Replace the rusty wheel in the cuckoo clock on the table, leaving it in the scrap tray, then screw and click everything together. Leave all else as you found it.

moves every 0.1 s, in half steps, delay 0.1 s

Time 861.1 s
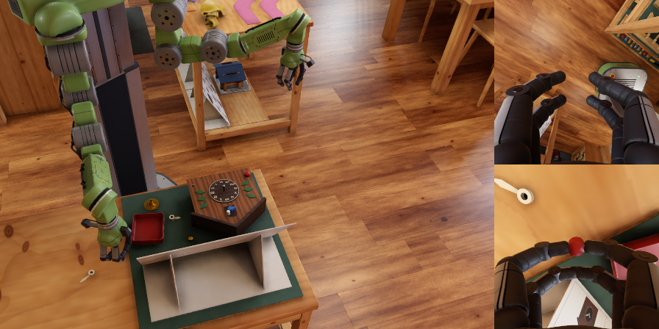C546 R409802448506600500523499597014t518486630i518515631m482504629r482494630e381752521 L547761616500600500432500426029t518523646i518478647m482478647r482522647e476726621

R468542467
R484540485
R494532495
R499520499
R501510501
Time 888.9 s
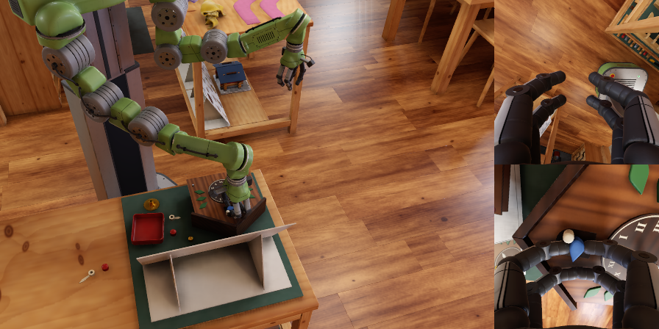C546 R498796489499600502452498588012t519487630i518514630m482505629r482495629e428737522 L547761617500600500432500426029t518523646i518478647m482478647r482522647e475726621

hold
hold
Rt499510495i500485492m500486492r500513492
R497506500t500500501i500499500m500499500r500501500
Rt500499500i500500501m500501500r500499500
Rt500498500i500501500
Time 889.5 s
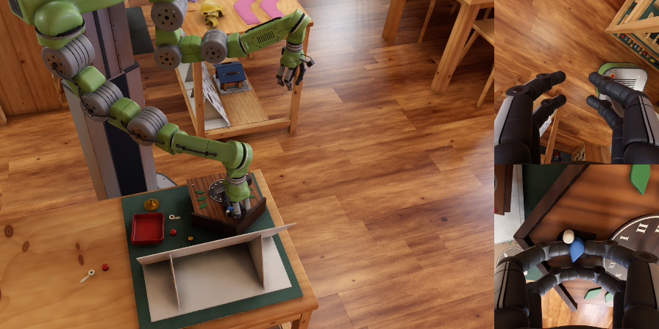C546 R498796489500600501452499588013t519487630i518515630m482506630r482494630e429737522 L547761617500600500432500426029t518523646i518478647m482478647r482522647e476726621

R496504502t500497500i500501500m500501499r500499499
R497502500t500497500i500503500m500502499r500498499
R497496500t500490502i500509501m500512500r500487500
R496490502t500484501i500517501m500518501r500482501
R496490502t500481502m500517501r500482501
Rt500492501i500507500m500511501
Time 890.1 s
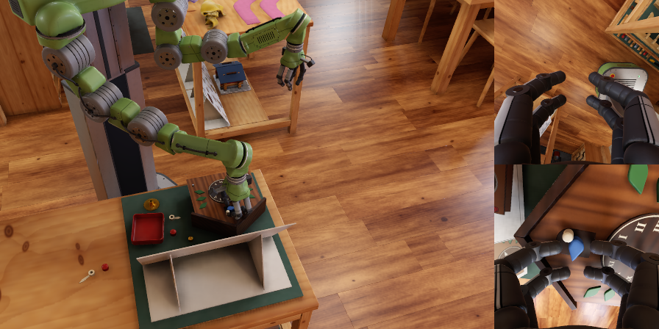C546 R498795489500600501452499588044t519470631i518529631m482522630r482478630e428737523 L548761617500600500432500426029t518523646i518478647m482478647r482522647e475726621

Rt500502500i500499500
R497498500
R497496500i500497500
R497486500m500501500
R497476500
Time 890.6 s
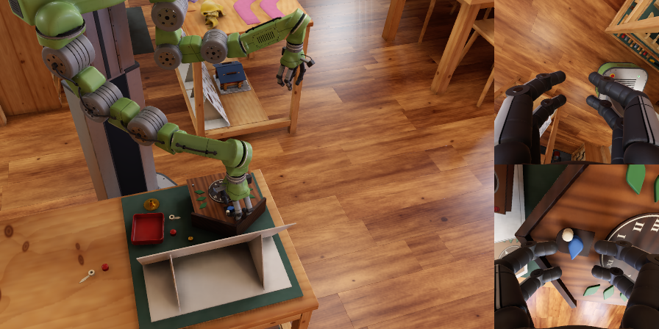C546 R498794489500600501452499588041t519472631i518528630m482527631r482473630e428737522 L548761617500600500432500426029t518523646i518478647m482478647r482522647e475726621

R497474500
R496480502
R497488500
hold
R497498500
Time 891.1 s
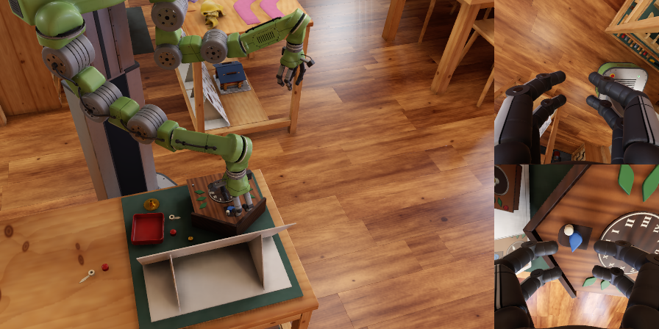C546 R498790489500600501452499588041t519472631i518528630m482528631r482472630e428735522 L548761617500600500432500426029t518523646i518478647m482478647r482522647e475726621

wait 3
Rt499505500i500495500m500495500r500505500
hold
Ri500495500m500495500
Rt500503500i500496500m500496500r500504501
hold
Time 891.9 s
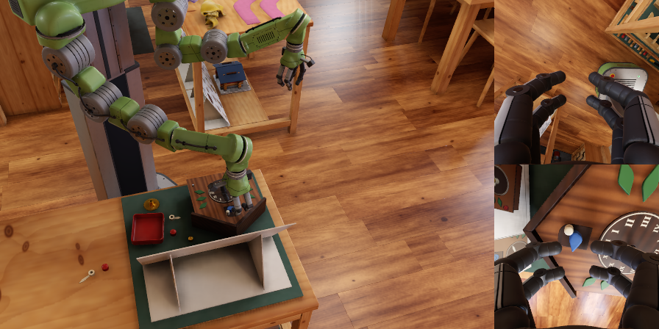C546 R498790489500600501452499588031t518476631i518523630m482523631r482477630e428735522 L548761617500600500432500426029t518523646i518478647m482478647r482522647e475726621

Rt500502500r500502500
Rt500500499i500496499m500496499r500504499
Rt500506497i500488495m500488495r500511495
R497506500t500501499i500498499m500498499r500502499
R499520499t500500501i500503501m500503501r500497501
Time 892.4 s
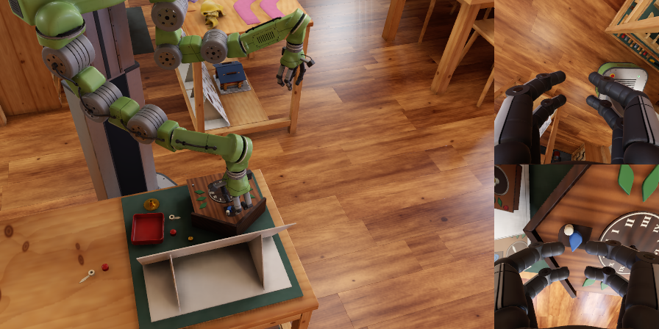C546 R498790489500600501452499588017t518481629i518514628m482514628r482486628e428735522 L548761617500600500432500426029t518523646i518478647m482478647r482522647e475726621

R499524499
R497512497499500499500i500504502
R497502500
hold
hold
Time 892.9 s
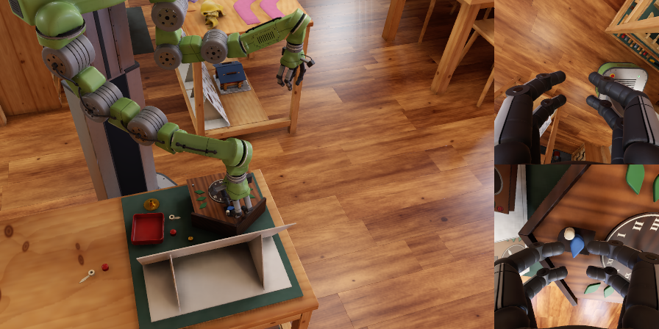C546 R498794489500600500453500588025t518479631i518520631m482520630r482480630e428737523 L548761617500600500432500426029t518523646i518478647m482478647r482522647e475726621

hold
R497506500
R496516499
R496518499
R497514500
R496510502
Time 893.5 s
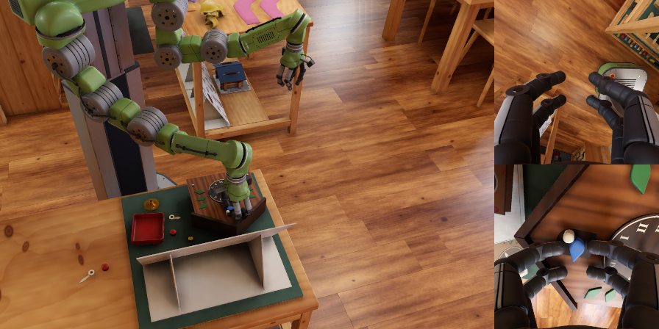C546 R498796489500600500453500588025t518480630i518520630m482520630r482480630e428737522 L547761617500600500432500426029t518523646i518478647m482478647r482522647e475726621

R496510502
hold
hold
Rt500503501i500499501m500498500r500503500
Rt500506501i500496501m500495500r500505500
hold
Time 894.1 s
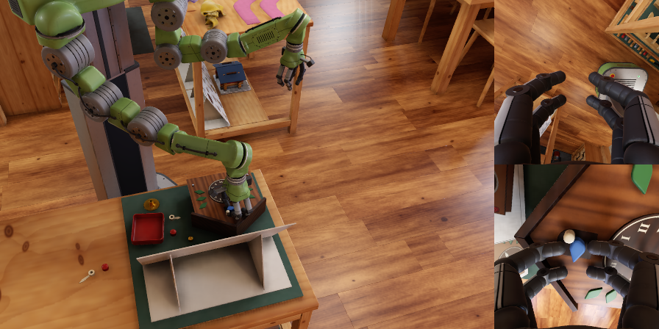C546 R498796489500600500452500588022t518482630i518520629m482518630r482482630e428737522 L547761617500600500432500426029t518523646i518478647m482478647r482522647e476726621

Rm500495500r500505500
Ri500501501m500495500r500505500
Rt500501501m500495500r500505500
Rt500502501m500495500r500505500
Rt500503501m500495500r500505500
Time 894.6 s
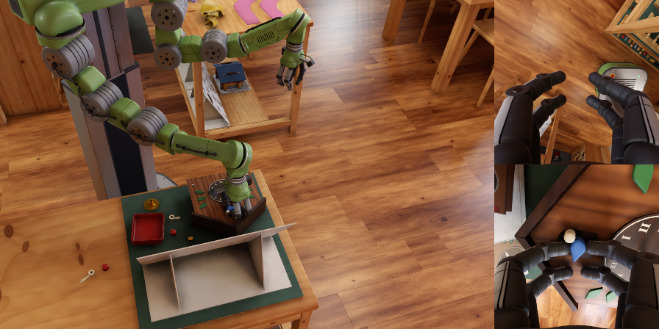C546 R498796488500600500452500588016t518486630i518518629m482511630r482489630e428738522 L547761617500600500432500426029t518523646i518478647m482478647r482522647e476726621

Rm500495500r500505500
Rt500498501i500501501m500495500r500505500
Rt500498501m500499500r500501500
Rt500505497i500490496m500491493r500509493
Rt500513493i500481490m500482485r500519485
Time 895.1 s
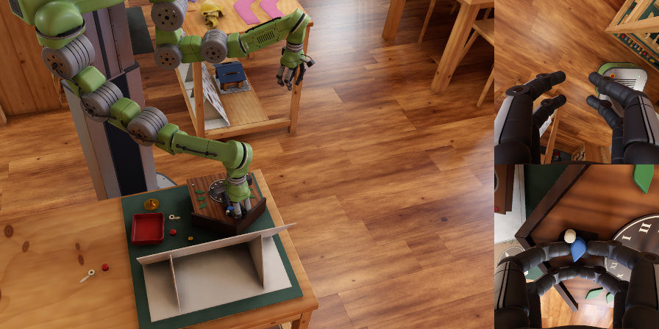C546 R498796489500600500452500588015t518487629i518518629m482506630r482493630e428738522 L547761617500600500432500426029t518523646i518478647m482478647r482522647e476726621

Rt500517489i500475484m500476479r500524479
Rt500516490i500476485m500477481r500523481
R494502503504500501500t500517490i500475485m500477482r500523482
R494496503507500501500
R496494502511500502500
R496492502511500502500
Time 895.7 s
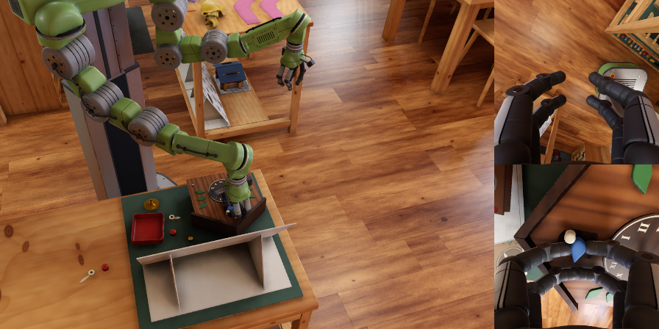C546 R498796489499600504453496588012t518489629i518517630m482505628r482495628e429736521 L548761617500600500432500426029t518523646i518478647m482478647r482522647e475726621

R494490503507500501500i500474482
R494486503506500500500
R494486503
R496488502
R496492502
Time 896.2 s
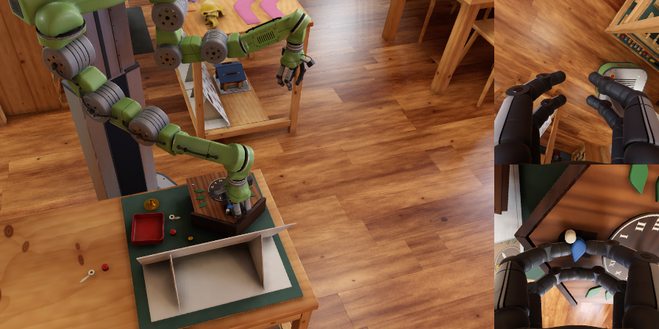C546 R498794489498600507452493588012t518489630i518516631m482505628r482495629e430734520 L548761617500600500432500426029t518523646i518478647m482478647r482522647e475726621

hold
hold
hold
R497492500
R497488500
R497480500
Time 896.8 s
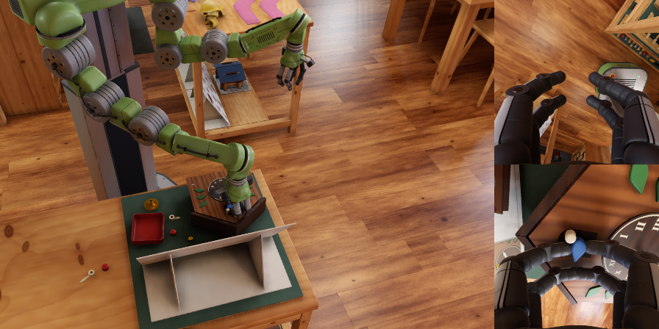C546 R498793489498600508452492588012t518489630i518516630m482505628r482495629e430733520 L548761617500600500432500426029t518523646i518478647m482478647r482522647e475726621

R497474500
R497468500
R499468499
R499470499
R499472499
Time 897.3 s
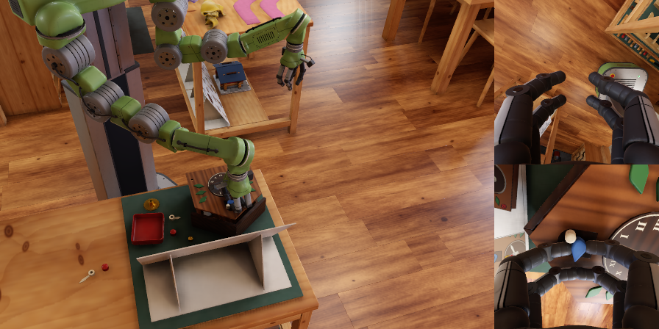C546 R498787489498600508452492588012t518489630i518516630m482505628r482495629e431730519 L548761617500600500432500426029t518523646i518478647m482478647r482522647e475726621

R496482502501500501500e506480497 Le503502500
Ri499474480
hold
hold
hold
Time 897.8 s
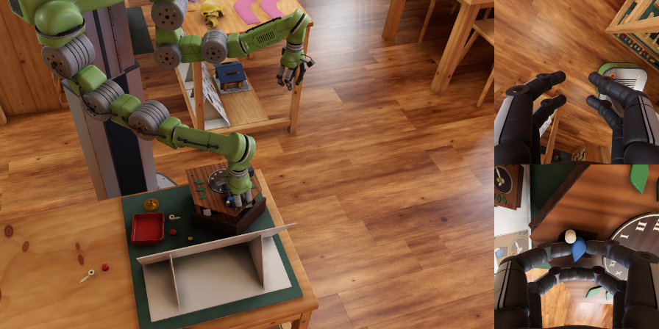C546 R498784489498600508453492588012t518489630i518516630m482505628r482495629e431728519 L548761617500600500432500426029t518523646i518478647m482478647r482522647e475727621

R477478495
R456462489
R434470482
R420492480
R412508477
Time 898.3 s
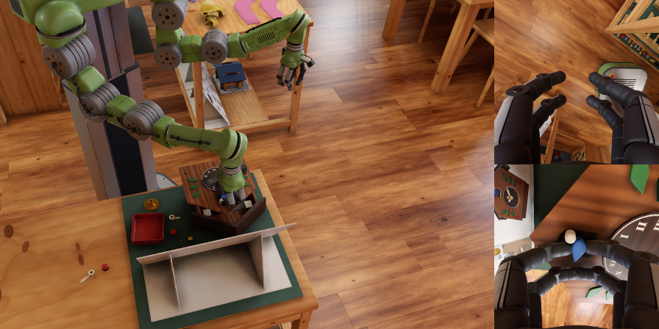C546 R489779486498600508453492588012t518489630i518516630m482505628r482495629e422730520 L548761617500600500432500426029t518523646i518478647m482478647r482522647e475726621

R413514476
R414518477
R414518477
R414518477
R414518477
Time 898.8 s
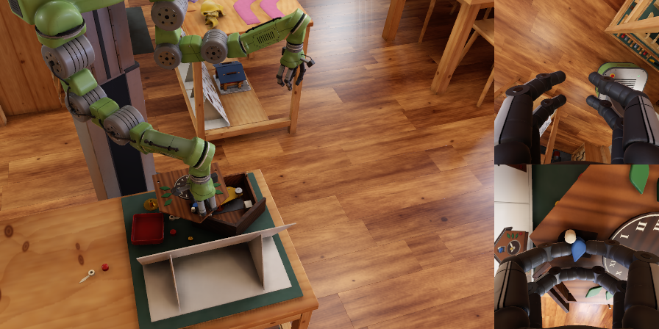C546 R467783479498600508453492588012t518489630i518516630m482505628r482495629e407736521 L548761617500600500432500426029t518523646i518478647m482478647r482522647e476726621

R414518477
R413518476
R414518477
R414518477
R414518477i499474480
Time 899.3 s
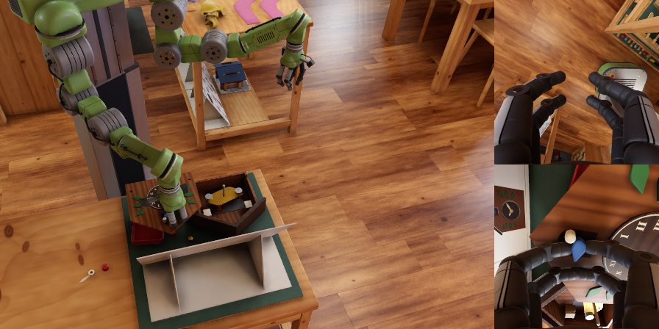C546 R446788473498600508453492588012t518489630i518516630m482505628r482495629e394740524 L547761617500600500432500426029t518523646i518478647m482478647r482522647e476726621

R414518477i499474480
R416518478i499474480
R416516478499502501500t501516489i499474480
R417516477i499474480
R417516477i499474480
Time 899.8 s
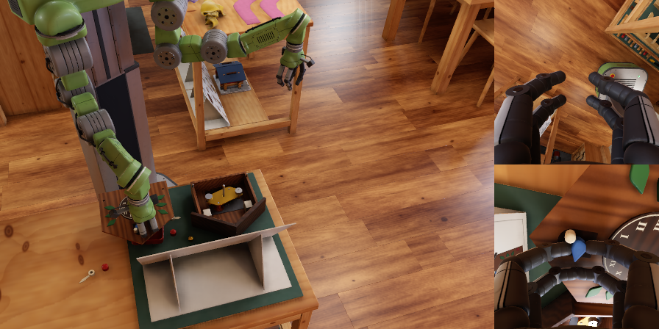C546 R424793466499600507453493588012t518489630i518516630m482505628r482495629e384743527 L547761616500600500432500426029t518523646i518478647m482478647r482522647e476726621

R416518478i499474479
R416518478i499474479
R416518478i499474479
R417518477i499474479
R419520478
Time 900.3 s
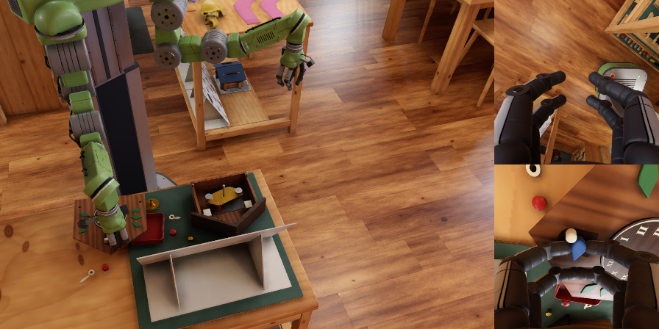C546 R402798459499600507453493588012t519489630i518516630m482505628r482495629e378745527 L547761616500600500432500426029t518523646i518478647m482478647r482522647e476726621

R419522478
R427530481
R437538485
R459540491
R480536495
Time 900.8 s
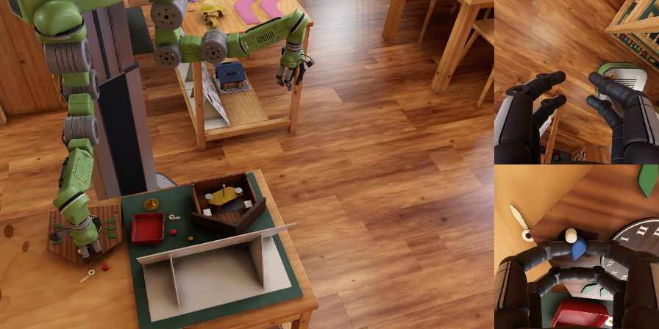C546 R384807454498600508453492588012t519489630i518516630m482505628r482495629e374748525 L547761616500600500432500426029t518523646i518478647m482478647r482522647e476727621

R493526499
R499516501
hold
hold
R499500501500500500500
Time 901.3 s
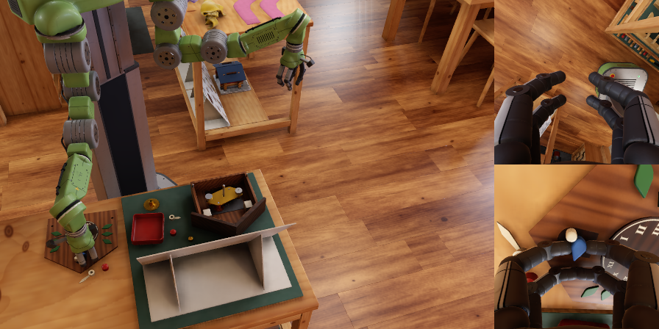C546 R383812453498600507453493588012t519489630i518516630m482505628r482495629e374750525 L547761616500600500432500426029t518523646i518478647m482478647r482522647e476727621

hold
Rt500512493i499479485m500482487r500519487
R499502501t500504498i500492496m500493496r500507496
Rt500499500i500500501m500500501r500500501
Rt500498500i500501500m500501500r500499500
R499500501t500498500i500501500m500502500r500499500
Rt500497500i500502499m500502499r500498499
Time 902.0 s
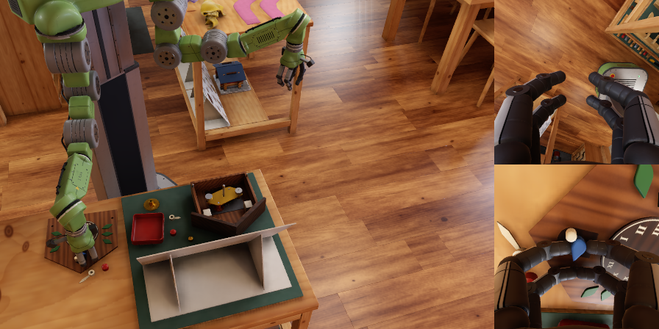C546 R383812454498600507453493588016t519487629i518518631m482507629r482493630e374750526 L547761617500600500432500426029t518523646i518478647m482478647r482522647e476727621

R500496500t500494501i500505500m500507500r500493500
R499480499t500490502i500509500m500512501r500488501
R497462500i500506500r500489501
R496450502t499497500i500501500m500508501
R499450501t499501500i500497500
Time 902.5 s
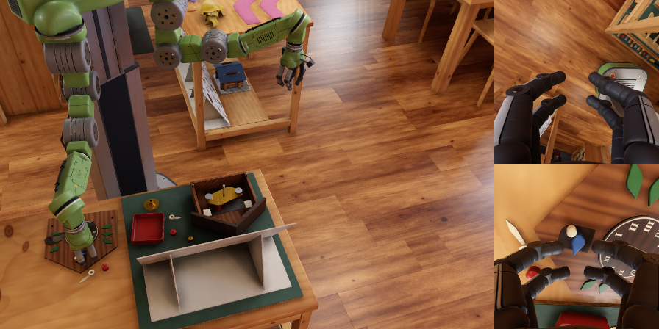C546 R383807453498600507453493588032t519478631i518525631m482518630r482482630e374748525 L547761616500600500432500426029t518523646i518478647m482478647r482522647e476727621

R499466501i500496500
Ri500496500r500499500
hold
hold
hold
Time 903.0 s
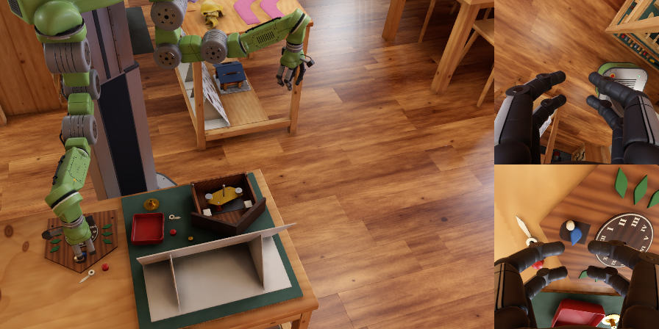C546 R382801453498600507453493588026t518479631i518520631m482520630r482480630e374745525 L547761616500600500432500426029t518523646i518478647m482478647r482522647e476727621

hold
R501500501
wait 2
R499498501
hold
Ri500501500
Rt500494506i500506506m500506506r500494506
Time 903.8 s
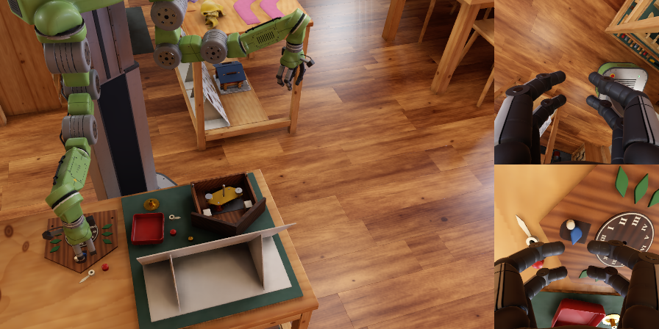C546 R383801454498600507453493588026t518479631i518520631m482520630r482480630e374745525 L547761616500600500432500426029t518523646i518478647m482478647r482522647e476727621

Rt500479514i500523515m500523515r500477515
Rt500464516i500541517m500541517r500459517
Rt500456509i500545509m500546509r500454509
Rt500467502i500532501
Ri500516498m500516498r500484498
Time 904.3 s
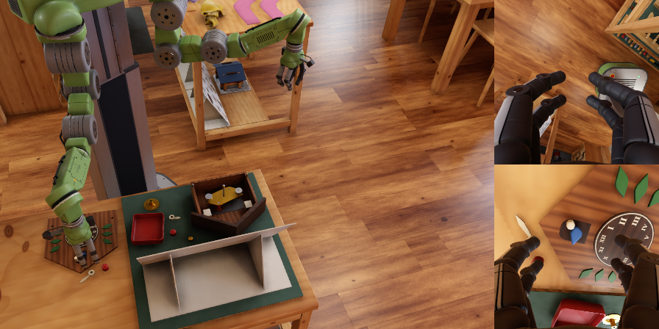C546 R383802454498600507453493588121t518432648i518568648m482569648r482431647e374745525 L547761616500600500432500426029t518523646i518478647m482478647r482522647e476727621

hold
hold
R514474508500500497500t501505500i500497500m500497500r500504500 L485514475500492503500t500499500
R535450519501502496500t501511500i500491500m500491500r500510500 L473528447499482507500
R560450532501504493500t500512500i500488500m500488500r500512500e510492518 L464540428497476509500
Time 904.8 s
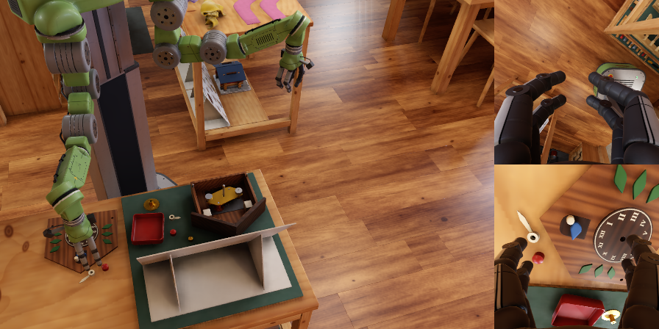C546 R386797455499600507454493588123t519432647i518570647m482570647r482431647e375743526 L545764611498600500437498422028t518522646i518478647m482478647r482522647e474728619

R573464539501504490500t500510500i500489500m500488500r500512500e511502521 L470534441499480507500
R552482530t500506500i500489500m500489500r500512500e508504515 L482518472
R520492514t500505500i500489500m500488500r500512500e503498503 L494502495499498501500
R502500504t500504500i500489500m500488500r500512500e501500499
R497498500501502499500t500505500i500489500m500488500r500512500 L499498501
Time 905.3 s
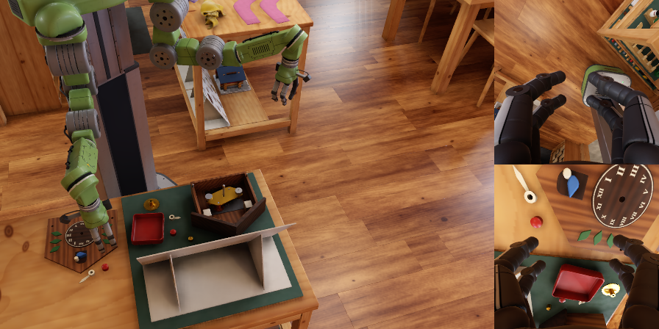C546 R397792461504600508455495589093t518444647i518552647m482551647r482450647e376744530 L541769603494600499444496417028t518522646i518478647m482478647r482522647e473730617

Rt500507500i500489500m500488500r500512500
R499500501t500508500i500489500m500488500r500512500
Rt500509500i500489500m500488500r500512500
Rt500509500i500488500m500488500r500512500
Rt500509500i500488500m500488500r500512500
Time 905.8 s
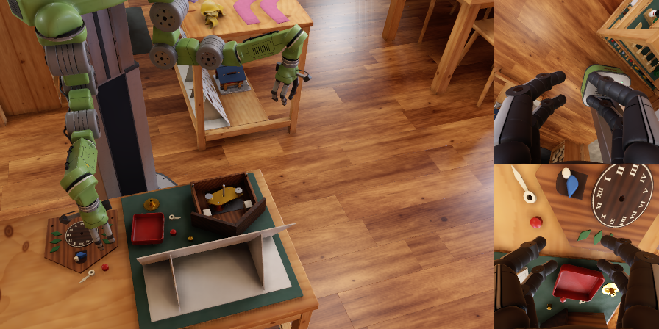C546 R397792461504600508456495589068t518454647i518538647m482536647r482465647e376744529 L541769603494600499444496417028t518522646i518478647m482478647r482522647e473730617

Rt500509500i500488500m500488500r500511500 L500500503
Rt500512500i500493500m500495500r500505500
Rt500512500i500494500m500495500r500504500
Rt500513500i500496500
Rt500504498i500491498m500491498r500508498
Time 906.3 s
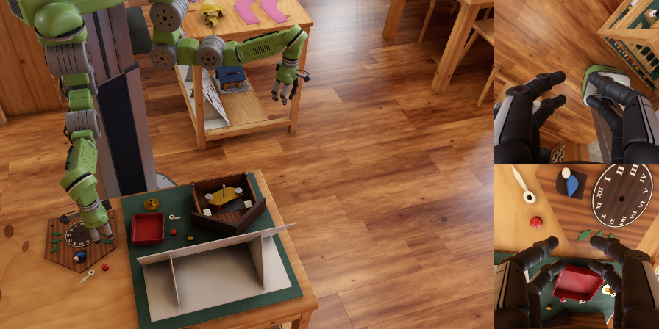C546 R397792461504600508456495589035t518473647i518524647m482523647r482477647e376744529 L541769603494600499444496417028t518522646i518478647m482478647r482522647e473730617

R501498501t500502500i500498500m500499500r500501500 L499498501
R506498503t500502500 L506498503 B498497500
R513500504 L514498505 B496494500
R516500507t500503500 L516498507 B495491500
R519500507 L516496507 B494490500
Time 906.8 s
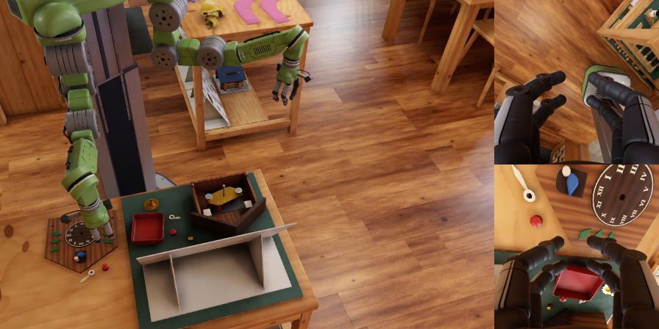C546 R397792461504600508456495590028t518477647i518522647m482522647r482479647e374744529 L542769604494600499444495417028t518522646i518478647m482478647r482522647e473730617

R520500508 L519498507 B494489500
R519500507 L519498507 B494490500
R514498505 L514498505 B496493500
R509498503 L507500504 B498496500
L504500504
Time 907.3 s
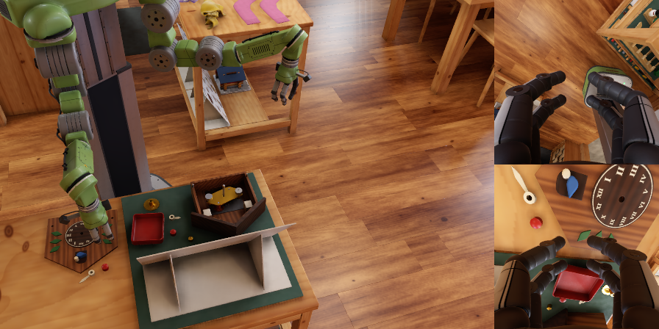C546 R396792461504600508456495589028t518478647i518522647m482522647r482478647e371744528 L541769603494600499444496417028t518522646i518478647m482478647r482522647e472730615

hold
hold
hold
hold
R497500500
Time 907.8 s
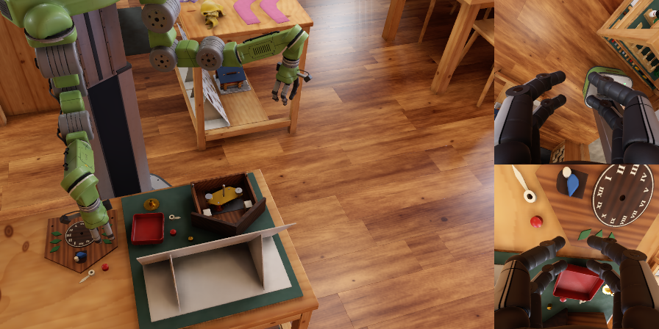C546 R397792461504600508456495589028t518478647i518522647m482522647r482478647e371745528 L542769603494600499444496417028t518522646i518478647m482478647r482522647e472730615

Re501498499 L497500500e501500499
Re501494501 Le500498500
R499500501e500490503 Le500498500
Re500488503
hold
